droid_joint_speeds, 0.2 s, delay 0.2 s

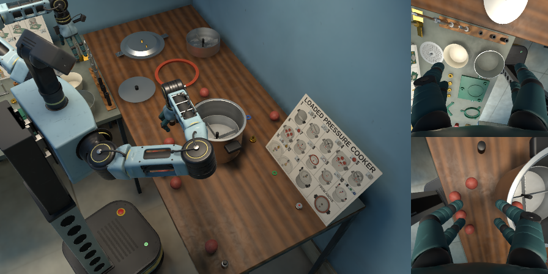R joints 104 51 -100 124 96 -75 97, 403 -113 208, 9 16 -98, 90 -43 1, 52, tips 19 -34 131, 19 34 131, -19 34 131, -19 -34 131. L joints 45 125 -36 124 -62 88 -80, 290 444 300, 0 0 -100, 0 -100 0, 112, tips 19 66 131, 19 -66 131, -19 -66 131, -19 66 131. Torso joints 713. Base. Camera -107 -887 1282, 40 47 -78, 76 -65 0

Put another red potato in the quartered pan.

[-0.37, -0.32, -0.41, 0.10, -0.68, 0.38, 0.03, 0.53, 0.000, 0.000, 0.000, 0.000, 0.000, 0.000, 0.000, 0.000, 0.000, 0.000, 0.000, 0.000, 0.00, 0.00, 0.00, 0.00, 0.00, 0.01, 0.00, 0.00, 0.000, 0.000, 0.000, 0.000, 0.000, 0.000, 0.000, 0.000, 0.000, 0.000, 0.000, 0.000, -0.002, 0.000, 0.000, 0.00]
